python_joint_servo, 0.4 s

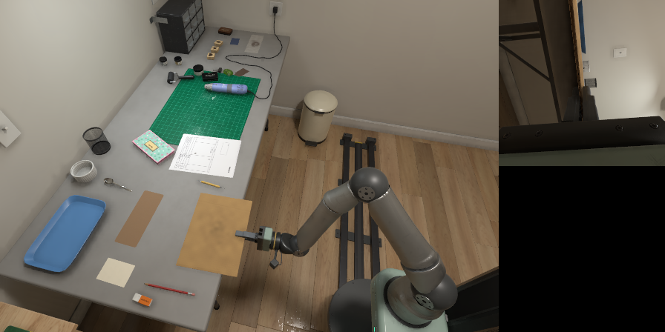R joints 35 48 26 124 -18 -73 75, 658 -76 2, 100 4 0, 0 0 100, 2. Torso joints 287. Base. Camera 531 338 973, 13 -60 -79, -97 -22 1
arm.servo_j([0.614, 0.833, 0.462, 2.162, -0.322, -1.274, 1.315])
arm.gripper.move(0.002)
torso.move(0.287)
base.move(0.000, 0.000, 0.000)

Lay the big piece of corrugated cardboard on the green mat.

arm.servo_j([0.620, 0.781, 0.475, 2.170, -0.302, -1.224, 1.328])
arm.gripper.move(0.000)
